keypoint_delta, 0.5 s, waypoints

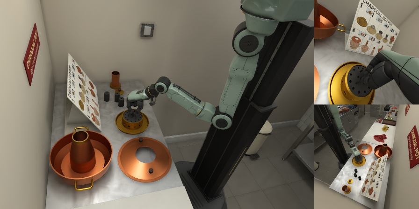R -15 852 945, -5 100 1, -95 -5 32, 0, tips 19 42 148, 22 67 151, 8 54 76, -13 52 68. Camera 942, 9 63 77, 99 -14 0

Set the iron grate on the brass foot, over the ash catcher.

R500499500510501497490500503t500494500i499509499m500500505r500497507
